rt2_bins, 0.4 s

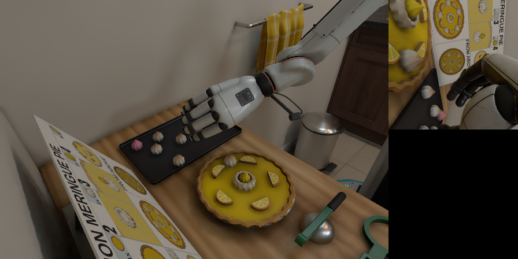R 591 -507 952, 20 -73 -66, 98 11 18, 47, tips 21 32 176, 30 101 178, 6 100 177, -18 101 173, -39 104 155. Camera 991 -121 1370, -56 -57 -60, -68 73 -6

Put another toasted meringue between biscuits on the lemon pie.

0 127 73 114 127 128 90 167 128 128 128 128 128 128 128 128 128 128 128 128 128 128 128
